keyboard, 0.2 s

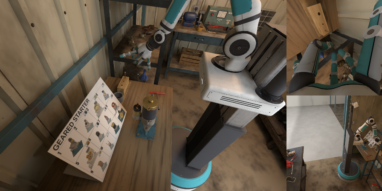R -17 453 810, -55 78 30, -4 -38 92, 24, tips 0 -20 146, 113 -36 129, 12 16 146, -12 16 147, -113 -37 129. Camera 1498, 6 70 72, 100 -8 0

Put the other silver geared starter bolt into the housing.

> a4 f5 w2 q2 l2
